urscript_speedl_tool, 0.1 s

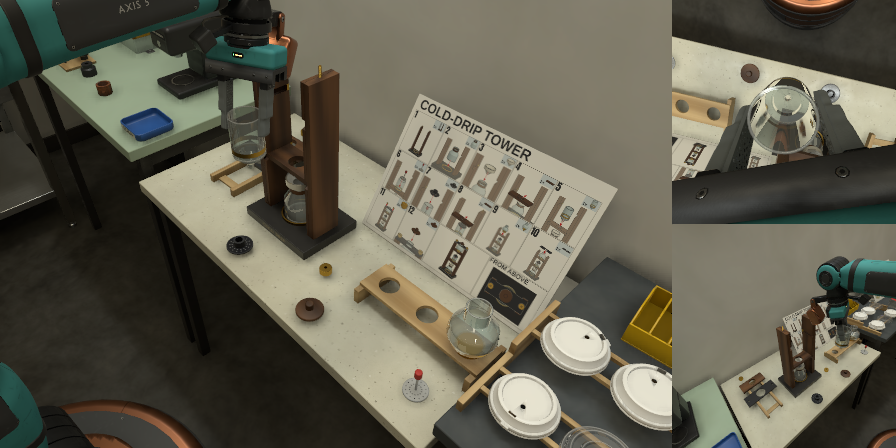R -137 445 727, -9 97 -24, -93 1 38, 53. Base. Camera 804, 0 67 75, 100 0 0

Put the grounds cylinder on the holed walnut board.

speedl(in_tool([-0.190, 0.105, -0.083, -0.17, 0.01, 0.59]), a=5)
rq_move(155)
set_base([0.000, 0.000, 0.00])
